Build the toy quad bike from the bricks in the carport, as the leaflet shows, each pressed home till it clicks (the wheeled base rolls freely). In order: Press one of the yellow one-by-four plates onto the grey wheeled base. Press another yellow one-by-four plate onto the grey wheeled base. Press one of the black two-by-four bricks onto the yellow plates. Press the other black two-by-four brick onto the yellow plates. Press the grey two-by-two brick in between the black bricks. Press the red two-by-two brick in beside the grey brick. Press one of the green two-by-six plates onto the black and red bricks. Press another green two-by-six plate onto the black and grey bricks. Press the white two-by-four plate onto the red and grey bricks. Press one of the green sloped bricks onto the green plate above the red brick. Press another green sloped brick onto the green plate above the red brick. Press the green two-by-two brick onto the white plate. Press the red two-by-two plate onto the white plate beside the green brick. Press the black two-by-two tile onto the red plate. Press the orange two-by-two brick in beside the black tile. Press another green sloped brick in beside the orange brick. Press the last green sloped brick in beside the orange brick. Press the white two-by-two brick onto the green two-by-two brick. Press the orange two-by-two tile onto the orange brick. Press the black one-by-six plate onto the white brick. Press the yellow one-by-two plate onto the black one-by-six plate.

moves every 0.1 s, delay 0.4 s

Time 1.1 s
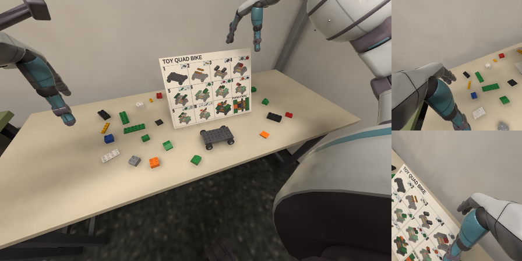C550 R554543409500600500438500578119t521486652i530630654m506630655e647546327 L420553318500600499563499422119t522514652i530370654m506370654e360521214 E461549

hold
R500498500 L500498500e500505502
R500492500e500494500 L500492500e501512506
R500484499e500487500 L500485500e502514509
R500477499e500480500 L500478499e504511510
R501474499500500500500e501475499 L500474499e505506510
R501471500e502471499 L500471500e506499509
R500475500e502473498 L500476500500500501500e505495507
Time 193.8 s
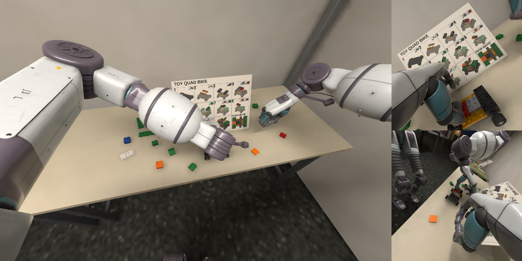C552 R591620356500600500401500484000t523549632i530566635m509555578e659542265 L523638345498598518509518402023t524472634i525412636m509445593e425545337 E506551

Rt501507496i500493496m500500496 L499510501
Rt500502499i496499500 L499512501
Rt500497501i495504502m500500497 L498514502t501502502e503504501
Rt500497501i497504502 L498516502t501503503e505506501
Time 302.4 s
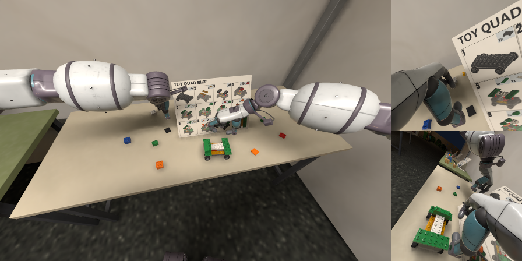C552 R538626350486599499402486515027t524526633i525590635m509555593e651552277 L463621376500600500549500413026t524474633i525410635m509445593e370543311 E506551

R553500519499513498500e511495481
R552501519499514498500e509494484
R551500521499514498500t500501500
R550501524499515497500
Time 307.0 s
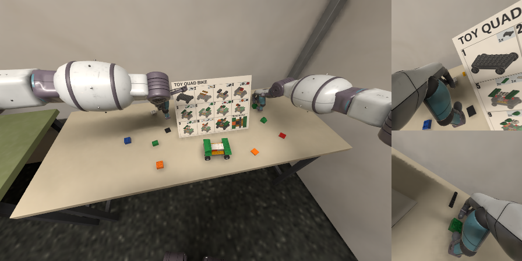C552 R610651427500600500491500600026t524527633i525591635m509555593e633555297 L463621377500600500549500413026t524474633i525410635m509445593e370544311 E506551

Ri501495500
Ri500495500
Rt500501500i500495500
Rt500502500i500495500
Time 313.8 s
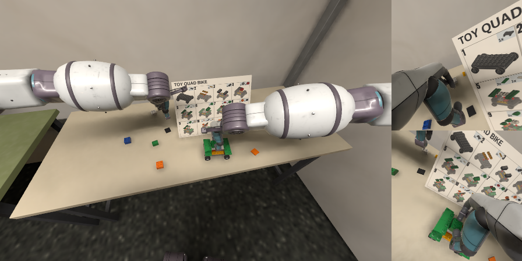C552 R529635338502598480493520598014t525534633i526580636m509556579e636539295 L463621377500600500549500413026t524474633i525410635m509445593e370543311 E506551

R500503498
R501503497
hold
R500502499
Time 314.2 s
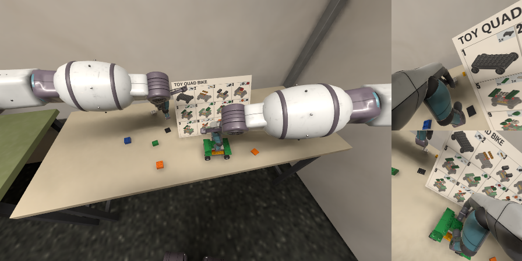C552 R528635338502598480493520598014t525534633i526580635m509556579e636539295 L463621377500600500549500413026t524474633i525410635m509445593e370543311 E506551

R500502500
hold
R501502498500500500500e500498500
R501502497503500500500e501500499
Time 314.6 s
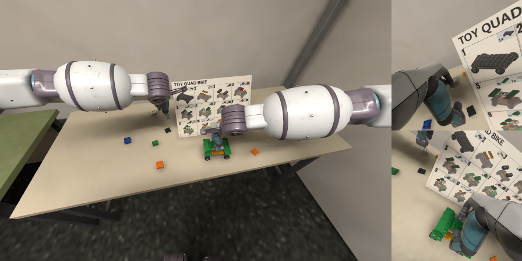C552 R528636337502598481493520598014t525534633i526580635m509556579e636540295 L463621377500600500549500413026t524474633i525410635m509445593e370544311 E506551

R500502496507500500500e504504497
R500502496508500501500e504507496
R500502496508500501500
R500503497508500500500
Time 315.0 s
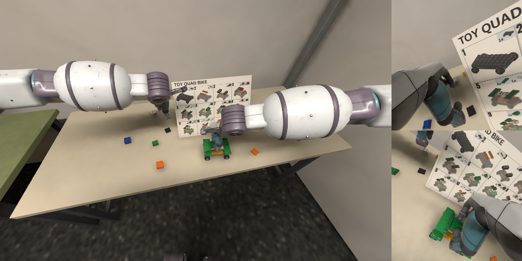C552 R528636338502598481493519598014t525534633i526580636m509556579e636539295 L463621377500600500549500413026t524474633i525410635m509445593e370544311 E506551

R500503498507500500500
R500503499
R500504500
R500505500
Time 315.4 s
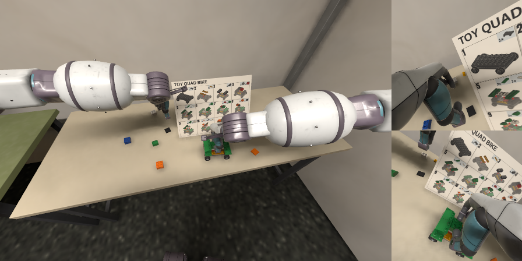C552 R528636337501600491493509599014t525534633i526580636m509556579e638541294 L463621376500600500549500413026t524474633i525410635m509445593e370543311 E506551

R500507500
hold
R501507500500500500500
R501505500
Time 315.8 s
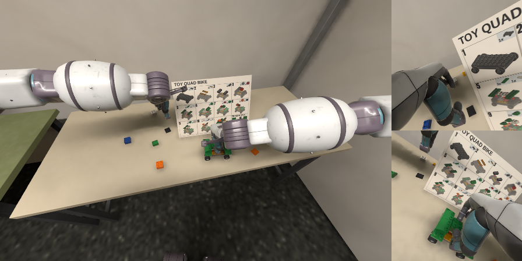C552 R528636337501600497493503600014t525534633i526580636m509556579e638543293 L463621377500600500549500413026t524474633i525410635m509445593e370543311 E506551

R501503500
R500502500
hold
hold
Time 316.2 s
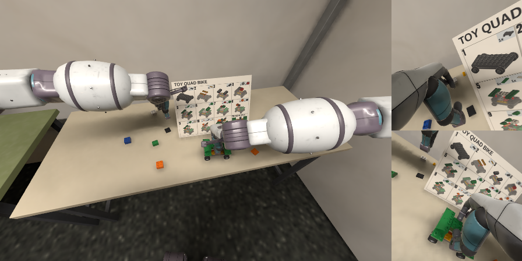C552 R528636337501600498493502600014t525534633i526580635m509556579e638544293 L463621377500600500549500413026t524474633i525410635m509445593e370543311 E506551

Rt500513495
hold
R500500500
R500499500
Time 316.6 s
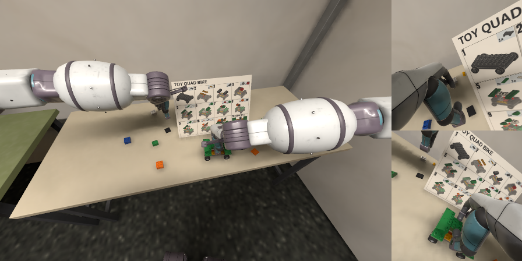C552 R528636337501600498493502600014t525534633i526580635m509556579e638544293 L463621377500600500549500413026t524474633i525410635m509445593e370543311 E506551

R500497500
R500497500
hold
R500499500
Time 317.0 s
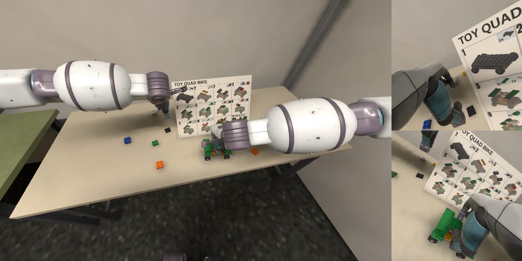C552 R528636337501600497493503600014t525534633i526580636m509556579e638544293 L463621377500600500549500413026t524474633i525410635m509445593e370543311 E506551

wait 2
R500501500
R500502500e499498501
R500503500
R500502500
